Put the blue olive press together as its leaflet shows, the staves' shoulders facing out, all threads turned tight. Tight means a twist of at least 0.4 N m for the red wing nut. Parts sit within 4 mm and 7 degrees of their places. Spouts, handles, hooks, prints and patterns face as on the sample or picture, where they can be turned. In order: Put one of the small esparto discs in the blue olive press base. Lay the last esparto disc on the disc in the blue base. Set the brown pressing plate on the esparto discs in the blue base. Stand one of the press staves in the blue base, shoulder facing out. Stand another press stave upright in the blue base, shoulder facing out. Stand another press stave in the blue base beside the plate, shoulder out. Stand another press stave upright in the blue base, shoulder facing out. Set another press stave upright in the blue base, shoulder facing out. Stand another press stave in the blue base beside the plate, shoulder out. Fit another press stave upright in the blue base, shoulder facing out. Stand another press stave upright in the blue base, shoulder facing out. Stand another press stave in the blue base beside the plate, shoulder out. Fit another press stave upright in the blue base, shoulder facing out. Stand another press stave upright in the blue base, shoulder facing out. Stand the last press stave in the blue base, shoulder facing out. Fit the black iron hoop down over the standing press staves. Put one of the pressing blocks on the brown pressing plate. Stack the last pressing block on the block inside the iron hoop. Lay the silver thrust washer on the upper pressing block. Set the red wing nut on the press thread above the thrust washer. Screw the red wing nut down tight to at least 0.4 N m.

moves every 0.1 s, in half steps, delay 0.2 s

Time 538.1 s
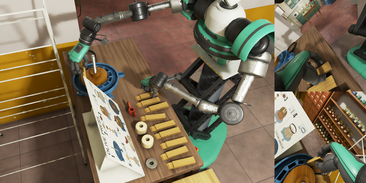C547 R445704472500600504434503425010t515534624i524559626m506559625r490543556l478542551e511672554 L530747479500600500534500406034t515478624i524429625m507429625r490459566l478461560e608704413

R500502500 Lt500496500i500509500m500504500
Lt500496500i500503500m500504500
R500500500 Lt500501500i499497500m500504500
Lm500504500
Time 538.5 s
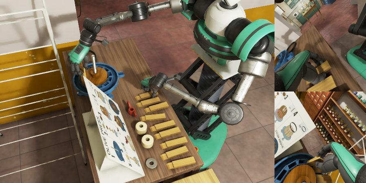C547 R445705472500600504434503425010t515534624i524559626m506559625r490543556l478542551e511672554 L530747479500600500534500406026t515475624i524434625m507433625r490459566l478461560e608704413

Lt500497500i499502500m500501500
Lt500491498i500506499m500501499r500500498l501500498
Lt500490498m500501499r500500497
Lt500491498i500505500m499503499l501500497
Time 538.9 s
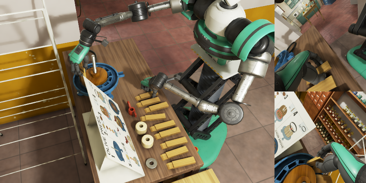C547 R445705472500600504434503425010t515534624i524559626m506559625r490543556l478542551e511672555 L530747479500600500534500406027t515475625i523433625m507435625r490459566l478461560e608704413

Li499505499m499504498r500500497
Lr500500497l501500498
R500502500 L500498500m500504499l501500498
R500506500 L500492500t501492498r500500497l500500498
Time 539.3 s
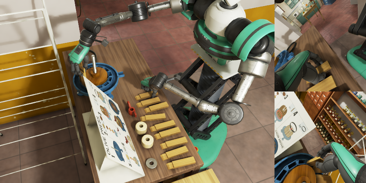C547 R445705472500600504434503425010t515534624i524559626m506559625r490543556l478542551e511672555 L530747479500600500534500406024t515473624i524434625m506434625r490460562l479461556e608704413

R501514502 L500484500
R501518502498500501500 L500476500500502500500r500499497l500500498
R501516502 L497466499502504504500
R500512500498500501500t501506498i499496499m500497499 L495460498504508509500r500499498l500499498
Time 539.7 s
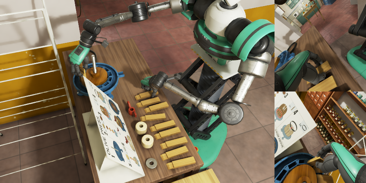C547 R445708472500600503434502425010t515534624i524559626m506559625r490543556l478542551e511674555 L530744479500600500534500406024t515474624i523434625m506434625r490460559l479461554e607703413

Rt500502500i500499500m500499500 L494458496506512517500
Rt500499500i500501500m500501500 L491458495509516522500
Rt500499500i500502500 L488462493511520526500r500499499l500499499
Rt500498500i500502500m500502500 L485466492512524530500
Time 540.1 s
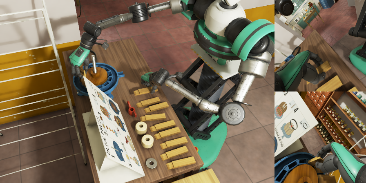C547 R445709472499600502434501425012t515533625i524560626m506560626r490543556l478542551e511675555 L528736478489599505525507404024t515474624i523434625m506434625r490459557l478460552e608702411

R500492500t500498500i500503500m500503500 L485468492514526533500
R500482500t500495500i500506500m500505500r500499501l500499501 L485468492515526535500
R502462499r500498504l501497503 L484470490514526533500
R504448500500498500500i499503500r500499503l501497504e492474502 L482470491512526534500
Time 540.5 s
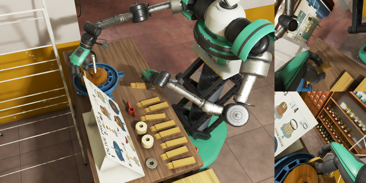C547 R445708472499600502434501425018t515530625i524563626m506563626r490543556l478542551e511674555 L524729477469593518505520402024t515474624i523434625m506434625r490458556l478459551e612702409

R514442502496490497500t500499500r500499507l501499505 L482470491513526536500
R525444505494480496500l500500503 L483470493515526535500
R542452508491466495500l500500502 L482470491514526533500
R556460510489454492500r500500502l500500502 L480470492512526534500
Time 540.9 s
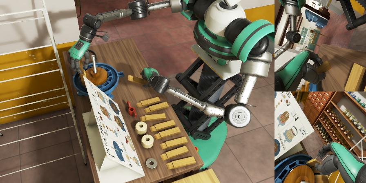C547 R447697472500600500440500420024t515527625i523566626m506566626r490541563l479540556e510670557 L520722476452581534481528406024t515474624i523434625m506434625r490458556l478459551e613703410

R567468509486446489500r500500502 L480472492512526534500
R572472509486444489500 L480472492514526533500
R572474511484442490500l500500501 L480472492515526535500
R574472510483440488500 L480472492513526536500
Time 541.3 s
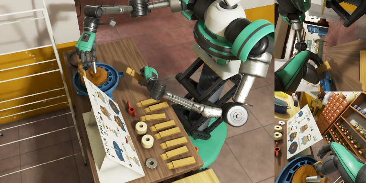C547 R461689474507599492471495404024t515527625i523566626m506566626r490541566l478539558e511672563 L516715475442564551457530415024t515474624i523434625m506434625r490458556l478459551e610705413

R573472508485440487500l501500501 L480472492512526534500
R573474508485442487500 L480472492513524531500
R572474507485442487500 L483478493511520526500
R572474507485440487500 L487482495508516521500
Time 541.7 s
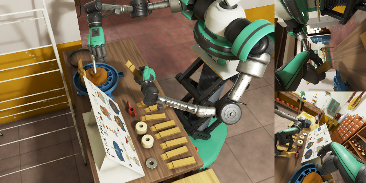C547 R476684476519597487512484402024t515527625i523566626m506566626r490541566l479539559e511674563 L512709474440543568435525428024t515474624i523434625m506434625r490458556l478459551e603705417

R571474507486442489500 L492488497505510515500
R566480507487448491500e500502478 L495492498503506510500
R555490504489458492500e501504484
R543500501492470493500
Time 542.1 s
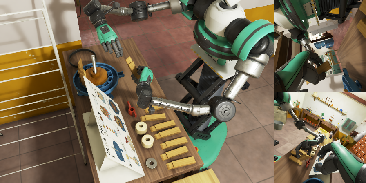C547 R491678477531594486547472416024t515527625i523566626m506566626r490541566l479539559e511675558 L509706473442533575427520435024t515474624i523434625m506434625r490458556l478459551e599704420

R527508500497482495500
R515510499
Lt502492498r499499499l500499500
hold
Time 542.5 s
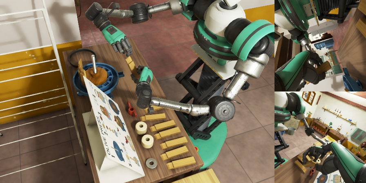C547 R497679477536593488558468425024t515527625i523566626m506566626r490541566l479539559e512676557 L509705473442532575427519435024t515474624i523434625m506434625r490458556l478459551e599704419

R500500500
hold
hold
hold
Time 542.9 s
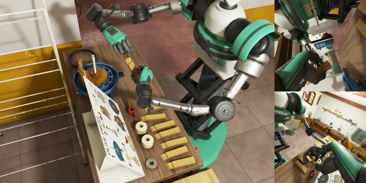C547 R497680477536593488558468425024t515527625i523566626m506566626r490541566l479539559e512677557 L509705473442532575427519435024t516474624i523434625m506435625r489457556l478458551e599704419

R499504498499498498500
R501510497
R503520496500496496500
R504528496500496496500
R508534494500496496500
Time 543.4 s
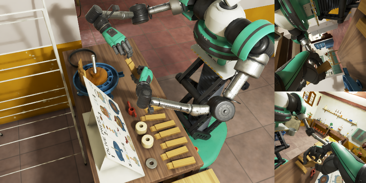C547 R498682477538592489558467426024t515527625i523566626m506566626r490541566l479539559e512678556 L509705473442533575427519435024t516474624i523434625m506435625r489457556l478458551e599704419

R513538494
R515536495 Lt500492498
R513530496t500504500i500495500m500496500
R510520497t500506500i500493500m500494500
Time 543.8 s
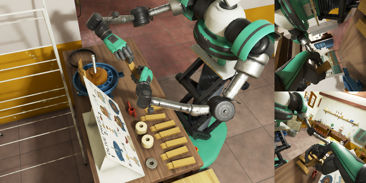C547 R500689475540591489559466427024t515527625i523566626m506566626r490541566l479539559e514682556 L509705473442533575427519435024t516474624i523434625m506435625r489457556l478458551e599704419

R506514499t500506500i500493500
Rt500506500i500495500m500495500
Rt500504499i500496499m500498499
Rt501508497i499495498m500496498r500500497l500500498
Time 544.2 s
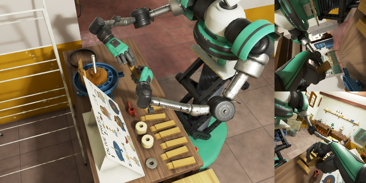C547 R501693475540591489559466427012t515533625i524560626m506560626r490541566l479539559e515684557 L509705473442533575427519435024t516474624i523434625m506435625r489457556l478458551e599704419

Rt501508497
Rt501510497i499494498m500495498r500500497l500500497
Rr500500497 Lt500494499i500504499m500503499
Rr500500497l501501498 Lt500498500i500501500m500501500
Rr500500497l501501498 Lt500501500i500499500m500499500
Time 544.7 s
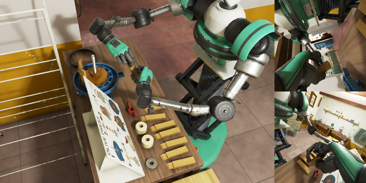C547 R501693475540591489559466427010t515534624i524558626m507559625r490541563l479540556e515684557 L509705473442532575427519435024t516474624i523434625m506435625r489457556l478458551e599704419

Lt500501500i500498500m500498500
Rm499496499r500500497l500500498 Lt500502500i500498500m500498500
Lt500502500i500497500m500497500
Rr500501497l500500498 Lt500503500i500497500m500497500
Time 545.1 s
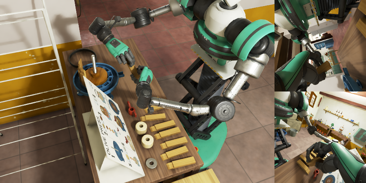C547 R501693475540591489559466427010t515534624i524558626m507559625r490541560l479540554e515683557 L509705473442532575427519435028t515476624i524432625m506433625r489457556l478458551e599704419

Lt500502500i500497500m500496500r500502504l501502503
Li500498500r500501504l500501503
Rr499501499l500501499 Lr501502507l500501504
Li500499500
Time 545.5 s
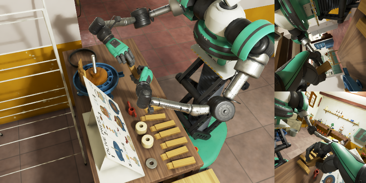C547 R501693475540591489559466427010t515534624i524558626m506559626r491541557l479540552e515683557 L509705473442532575427519435034t515478624i524429625m506429625r490459559l478459553e599704419

Lr500500504l501502504
Lr500500502
L504498494r500500502l501501503
L510494488
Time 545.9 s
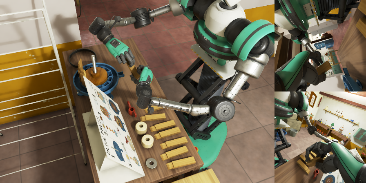C547 R501693475540591489559466427010t515534624i524558626m506559626r490542556l478541551e515683557 L509705473442532575427519435035t515478624i524428625m506428625r490459564l478461558e599704419

R497496504 L521492479498498496500r500500501e520496481
R493492508500502500500 L527494473498494492500r500500501e530496474
R485488514502510499500 L530504476494488483500
R477490520504520500500 L530518485488480472500
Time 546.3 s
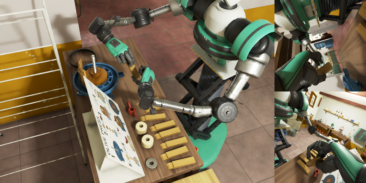C547 R500692476540591489559466427010t515534624i524558626m506559626r490542556l478541551e514683557 L513704469441535573429521433035t515478624i524428625m506428625r490459566l479461559e603703416

R469492529508536498500 L529530495485472461500
R468496534510548497500 L526538503482466455500
R467500537512556496500 L525542505481464453500
R469502536513560498500e517498583 L525542505481464453500m500501500
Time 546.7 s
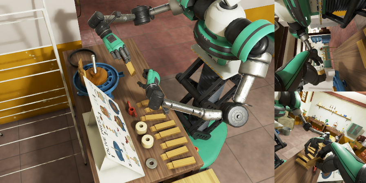C547 R494691481538591485539469413010t515534624i524558626m506559626r490542556l478541551e515683566 L518711466441557557449529419035t515478624i524428625m506428625r490460566l479461559e612704411

R468504534513562498500e519492584 L522544505480464452500i500501500
R468502534513562498500 L522544505480464452500
R468502534513562498500 L521544505480464452500
R469502533514562497500 L521544505481464453500
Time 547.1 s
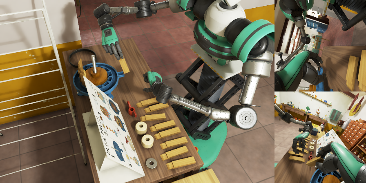C547 R487691488531593478498478403010t515534624i524558626m506559626r490542556l478541551e519682583 L524721467453582533482528406035t515478624i524429625m506429625r490460566l479461559e617701406

R469504533513562496500 L520544504481462453500m500499500
R469502533512562496500 L520544504481464453500
R468504534513562498500 L517542503482466455500
R467504532514562497500 L515538504485470461500
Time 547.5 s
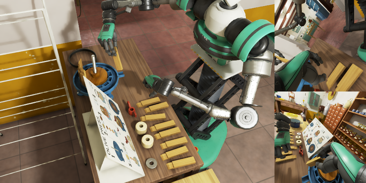C547 R480692495522594475455487412010t515534624i524558626m506559626r490542556l478541551e523678595 L529732467478597512515515402035t515478624i524429625m506428625r490460566l479461559e616699405

R467504532514562497500 L510528502488478472500
R467500528513562498500 L507516501493486481500
R466502521513562498500 L503506501
R462502514513562496500
